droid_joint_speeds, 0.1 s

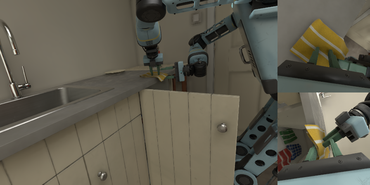R joints 87 16 -121 111 -31 -92 24, 483 -3 925, 97 24 -5, 4 2 100, 40. L joints 112 21 -111 89 97 -42 -6, 536 -5 929, 15 -45 -88, -95 -32 0, 30. Torso joints 468. Base. Camera 140 817 1064, 53 -81 -26, -85 -52 -12

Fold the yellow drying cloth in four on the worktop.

[-0.01, 0.00, 0.00, -0.01, -0.01, 0.00, 0.01, 0.70, 0.00, 0.00, 0.00, 0.00, 0.00, 0.00, 0.00, 0.72, 0.000, 0.000, 0.000, 0.00]
